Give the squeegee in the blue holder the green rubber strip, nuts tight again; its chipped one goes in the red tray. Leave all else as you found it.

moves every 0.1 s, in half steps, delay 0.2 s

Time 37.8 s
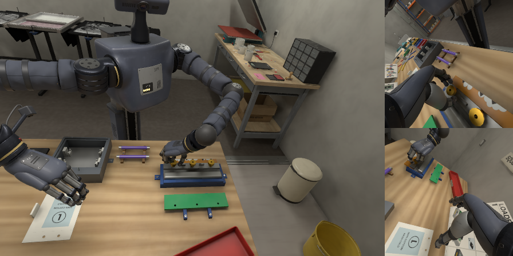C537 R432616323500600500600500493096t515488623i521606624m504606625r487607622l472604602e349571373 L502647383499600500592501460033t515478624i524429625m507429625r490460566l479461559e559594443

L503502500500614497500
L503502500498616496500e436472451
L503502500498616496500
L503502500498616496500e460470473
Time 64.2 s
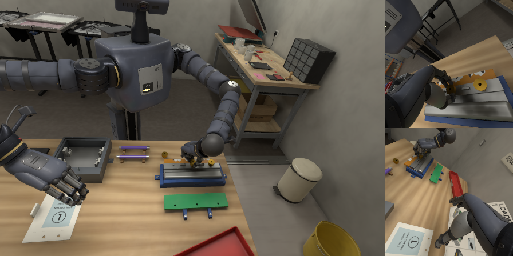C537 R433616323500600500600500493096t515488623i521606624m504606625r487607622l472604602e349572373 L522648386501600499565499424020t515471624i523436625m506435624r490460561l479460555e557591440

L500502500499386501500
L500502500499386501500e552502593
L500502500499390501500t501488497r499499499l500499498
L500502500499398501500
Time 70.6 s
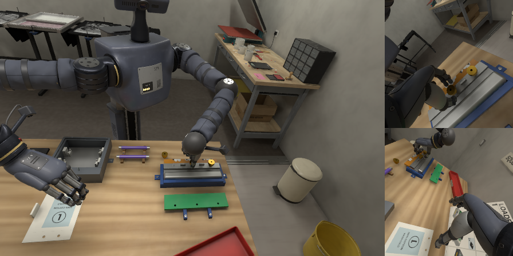C537 R432616323500600500600500493096t515488623i521606624m504606625r487607622l472604602e349571373 L522647386499600500483500401027t515475624i524432625m506432625r490460566l479461559e547585430

L503504500499494499500t500496498i499499499m500498499r500500498l500500499
L500504500500456500500t501490496i499502498m500501498r500500497l500500497
L500502500500414500500t501490497r500500497l501500497
L501502501500390500500t501497500i500502500m500501500r500500497e534524534
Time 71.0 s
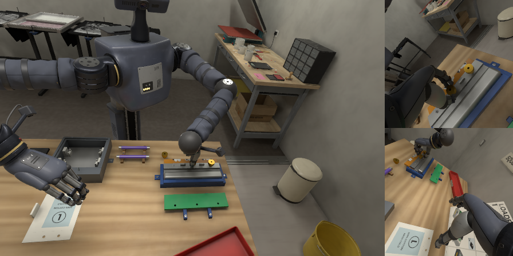C537 R432616323500600500600500493096t515488623i521606624m504606625r487607622l472604602e349571373 L522648386500600500492500400022t515471624i524434625m506434624r490460564l478460558e547586430

L503500503499384499500t503495499i499505499m500502500r500500497l501499498
L503500503499384499500t503493499r500500497l500500498
L503502503499384501500t504490498i499505499m500503499r500500497l500500498e561518572
L503500503499384501500t504489497m500503499r500499497l500500498
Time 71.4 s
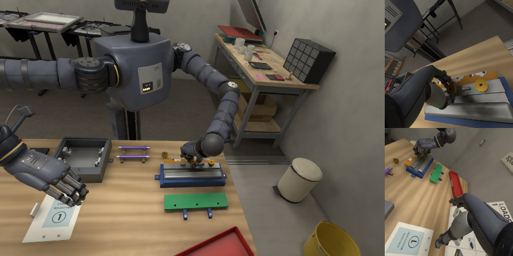C537 R432616323500600500600500493096t515488623i521606624m504606625r487607622l472604602e349571373 L522648386501600500567499425020t513471624i523435625m506436624r490460561l479460555e556592439

L500500503499384501500t504488497i499506499l500499498
L500502503499384501500t504487497i499508498m500505499r500499498l500499498e557508597
L500502503499386501500r500499498l500499498
L500500503499394501500
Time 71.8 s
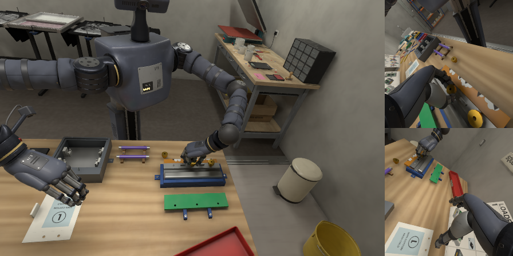C537 R433616323500600500600500493096t515488623i521606624m504606625r487607622l472604602e349571373 L522648386501600500600499500019t514470624i523435625m506436624r490459558l478459553e568594457

L497502503497404500500e532466566
L499502501497412500500r499498499l500499499
L499502501499422501500
L497502503499428501500e509458517
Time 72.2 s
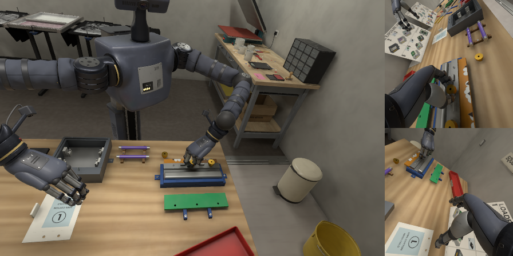C537 R433616323500600500600500493096t515488623i521606624m504606625r487607622l472604602e349571373 L522648386501600500576499566019t514470624i524435625m506437624r490458556l478458551e575588471

L496502502500430500500
L496502502500428500500
L496502502500426500500t505487496i499507498
L497502500499422499500
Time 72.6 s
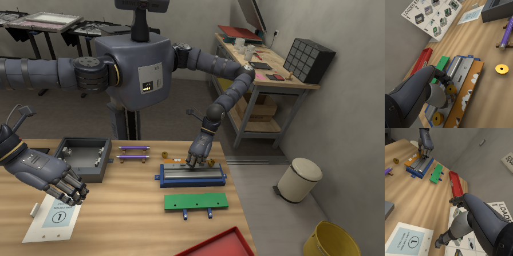C537 R433616323500600500600500493096t515488623i521606624m504606625r487607622l472604602e349571373 L522648386500600501532499595019t514470624i524436625m506437624r490457556l478458551e576584473

L497502500499408499500
L496502499499394499500e471544437
L497502497499386499500
L497502497499384499500e448538407
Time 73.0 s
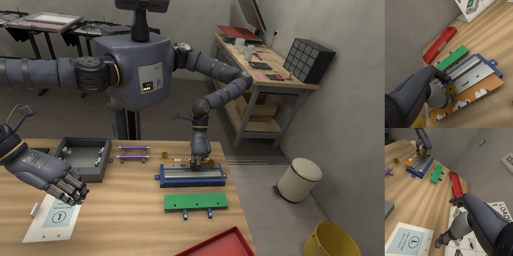C537 R433616323500600500600500493096t515488623i521606624m504606625r487607622l472604602e349571373 L522648386500600500467500595019t515470624i524435625m506437624r490457556l478458551e573592466

L497502497499384499500e439530404
L497502497501386499500e439498404
L498502496501386499500e441468408
L500502497501384499500e442442415
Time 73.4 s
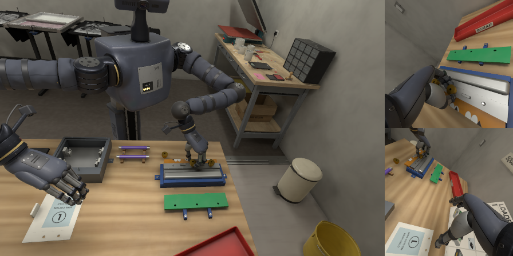C537 R433616323500600500600500493096t515488623i521606624m504606625r487607622l472604602e349571373 L522648386499600499408500539019t514471624i524436625m506437624r490457556l478458551e561597448

L500502497501384499500e446436429
L501502499501392499500e452442443
L501502499501432499500
L501500499500474500500
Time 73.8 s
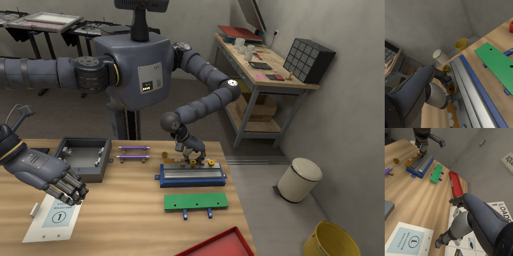C537 R432616323500600500600500493096t515488623i521606624m504606625r487607622l472604602e349571373 L522648386500600499409500459019t514470624i524436625m506437624r490457556l478458551e551585433

hold
hold
Lt504490498i499505499
Lt501497500i500502500m500501500
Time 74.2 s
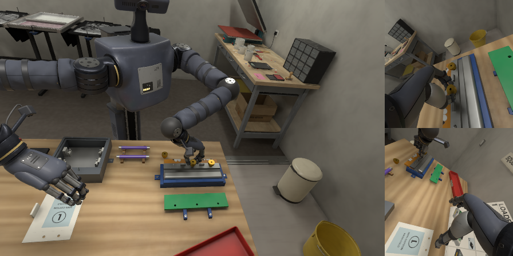C537 R432616323500600500600500493096t515488623i521606624m504606625r487607622l472604602e349572373 L522648386500600499414500449019t514470624i524436625m506437624r490457556l478458551e550585432

L504500498t500501500i500499500m500499500
L504498498501510501500t500502500i500498500m500498500
L501500499503548500500t500503500i500496500m500496500e513502512
L500500500501588499500t501503500i500495500m500495500e532504530
L500500503500608500500t501504500m500494500r500502504l501502503
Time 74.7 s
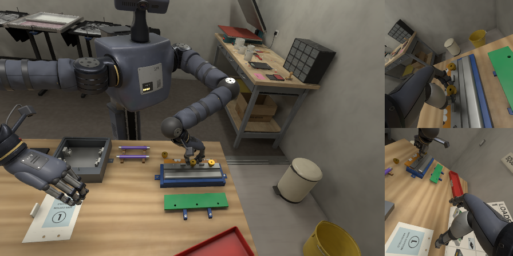C537 R432616323500600500600500493096t515488623i521606624m504606625r487607622l472604602e349571373 L522647386500600500411500455024t514473624i524434625m506435625r490457556l478458551e551585433

L501502501500612500500m500495500r500501504l501503504
L500500500500614500500i500499500m500497500r500502507l500501504e553454558
L500502500500614500500i500499500l500501502
L500500503500612500500r500500504l500500502e553460581
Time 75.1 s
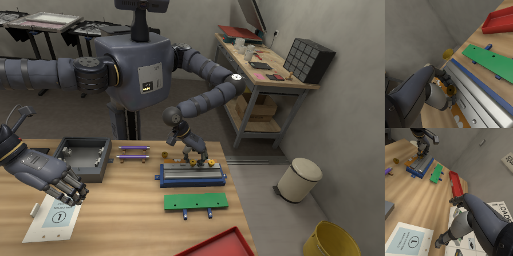C537 R433616323500600500600500493096t515488623i521606624m504606625r487607622l472604602e349571373 L522647386500600500405500531033t515477624i524429625m506429625r490459559l478460554e561579443

Re500496500 L500500503500612500500r500500502
L501500501501612501500r500500502l501500502
L501500501501610501500r500500502e530462573
L500504500501596501500l501500502
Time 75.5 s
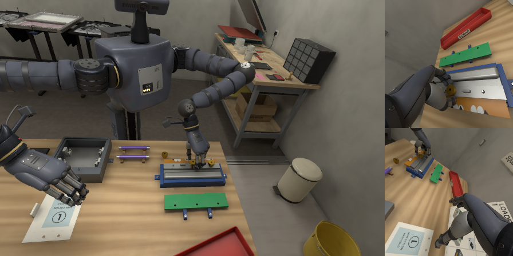C537 R433615323500600500600500493096t515488623i521606624m504606625r487607622l472604602e349571373 L522647386501600500458500591034t515478624i524429625m506428625r490459564l478460556e571571460

L501500499499580501500r500500501l500500502e498448517
L500500497500570503500
L501500499500558503500
L503500497499546501500e480460481
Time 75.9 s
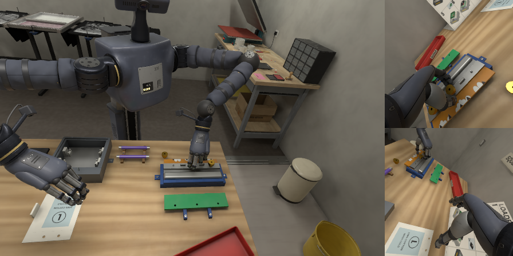C537 R433616323500600500600500493096t515488623i521606624m504606625r487607622l472604602e349571373 L522647386501600501518499598034t515478624i524429625m506428625r490459566l479460558e572564465

L503500497499538499500e504508504
L501502499499538499500
L501502501500538500500e529580527
L501502501501540501500
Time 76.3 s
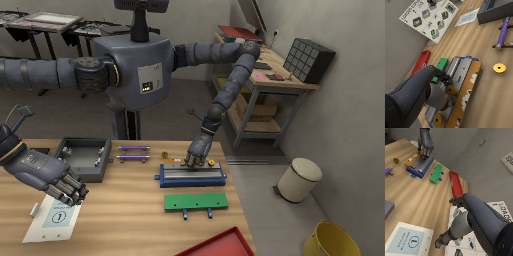C537 R432616323500600500600500493096t515488623i521606624m504606625r487607622l472604602e349571373 L522647386501600500554499584034t515478624i524429625m506428625r490459566l478461559e571559464

L500502500500556500500e514604511
L499502499500576500500e503618497
L501504501500590500500
L501502501500602500500
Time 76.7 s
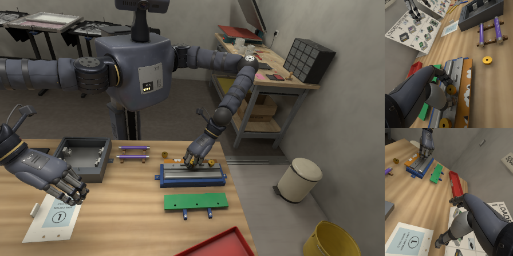C537 R432616323500600500600500493096t515488623i521606624m504606625r487607622l472604602e349571373 L522647386501600500581499559034t515478624i524429625m506428625r490459566l478461559e574580466

L499500499500612500500
L497502500501614499500
L497502500501598499500t500494500i500507500m500506500e448500418
L500502500501556499500t500488500i500512500m500511500
